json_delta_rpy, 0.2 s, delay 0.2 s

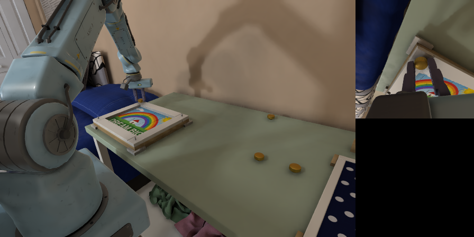R 502 391 55, 0 1 -100, 68 -74 -1, 23. Base. Camera 46 -381 341, 60 67 -42, 71 -70 -10

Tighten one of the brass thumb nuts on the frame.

{"arm": {"position": {"x": 4.8, "y": 0.2, "z": 0.0}, "rotation": {"roll": 0.2, "pitch": -0.1, "yaw": -24.2}, "grip": 0.25}}
